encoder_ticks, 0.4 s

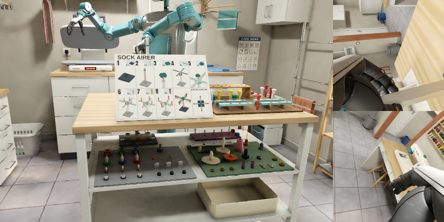R joints 13 72 32 98 74 -96 -2, 389 -551 1240, 0 0 -100, 100 0 0, 96, tips 15 -12 123, 21 106 124, 4 106 125. L joints 102 22 -116 120 37 -100 65, 471 161 1104, 28 69 -67, -93 36 -1, 15, tips 15 -31 124, 24 -60 125, 6 -62 125. Torso joints 426. Base. Camera 1633 1085 1208, -80 -53 -27, -56 83 2
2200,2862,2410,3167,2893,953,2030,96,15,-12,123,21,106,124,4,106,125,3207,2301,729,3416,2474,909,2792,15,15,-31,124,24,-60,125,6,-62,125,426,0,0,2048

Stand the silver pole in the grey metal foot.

2200,2862,2411,3167,2893,953,2030,96,15,-12,123,21,106,124,4,106,125,3197,2299,723,3411,2463,911,2797,0,17,-49,118,22,-50,122,6,-53,122,426,0,0,2048
